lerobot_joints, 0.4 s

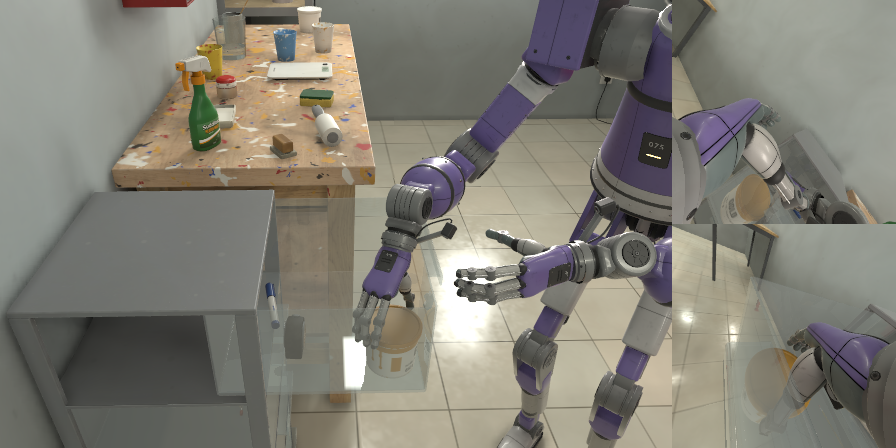R joints 32 27 -10 97 34 -57 6, 520 -227 98, 5 17 -98, 99 13 7, 96, tips 15 -20 119, 21 115 119, 4 115 120, -12 115 116. L joints 42 23 -52 112 -16 -23 129, 475 -108 291, 21 -97 -10, -98 -21 0, 96, tips 15 20 119, 21 -114 120, 4 -115 120, -13 -115 117. Torso joints 439. Camera 1116 205 780, -61 -58 -54, -69 72 0
{"right_j1.pos": 31.8, "right_j2.pos": 27.5, "right_j3.pos": -9.6, "right_j4.pos": 96.6, "right_j5.pos": 33.8, "right_j6.pos": -56.6, "right_j7.pos": 5.8, "right_grip.pos": 100, "right_thumb_x.pos": 15.0, "right_thumb_y.pos": -20.2, "right_thumb_z.pos": 118.6, "right_index_x.pos": 20.9, "right_index_y.pos": 114.8, "right_index_z.pos": 119.5, "right_middle_x.pos": 4.0, "right_middle_y.pos": 114.5, "right_middle_z.pos": 120.5, "right_ring_x.pos": -12.3, "right_ring_y.pos": 115.3, "right_ring_z.pos": 116.3, "left_j1.pos": 41.6, "left_j2.pos": 23.1, "left_j3.pos": -51.9, "left_j4.pos": 111.7, "left_j5.pos": -15.9, "left_j6.pos": -23.4, "left_j7.pos": 129.1, "left_grip.pos": 100, "left_thumb_x.pos": 15.0, "left_thumb_y.pos": 19.9, "left_thumb_z.pos": 118.7, "left_index_x.pos": 21.0, "left_index_y.pos": -113.9, "left_index_z.pos": 119.7, "left_middle_x.pos": 3.9, "left_middle_y.pos": -114.6, "left_middle_z.pos": 120.3, "left_ring_x.pos": -12.6, "left_ring_y.pos": -114.6, "left_ring_z.pos": 117.1, "t1.pos": 439.4}

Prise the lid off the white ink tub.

{"right_j1.pos": 31.6, "right_j2.pos": 26.6, "right_j3.pos": -10.3, "right_j4.pos": 93.9, "right_j5.pos": 33.4, "right_j6.pos": -53.7, "right_j7.pos": 4.6, "right_grip.pos": 100, "right_thumb_x.pos": 15.2, "right_thumb_y.pos": -20.9, "right_thumb_z.pos": 118.3, "right_index_x.pos": 20.8, "right_index_y.pos": 114.7, "right_index_z.pos": 119.6, "right_middle_x.pos": 4.1, "right_middle_y.pos": 114.4, "right_middle_z.pos": 120.4, "right_ring_x.pos": -12.3, "right_ring_y.pos": 115.0, "right_ring_z.pos": 116.8, "left_j1.pos": 41.5, "left_j2.pos": 23.1, "left_j3.pos": -51.9, "left_j4.pos": 111.7, "left_j5.pos": -15.9, "left_j6.pos": -23.4, "left_j7.pos": 129.1, "left_grip.pos": 100, "left_thumb_x.pos": 15.3, "left_thumb_y.pos": 20.4, "left_thumb_z.pos": 117.8, "left_index_x.pos": 20.9, "left_index_y.pos": -113.3, "left_index_z.pos": 119.4, "left_middle_x.pos": 3.9, "left_middle_y.pos": -114.7, "left_middle_z.pos": 120.3, "left_ring_x.pos": -12.6, "left_ring_y.pos": -114.6, "left_ring_z.pos": 117.1, "t1.pos": 439.4}
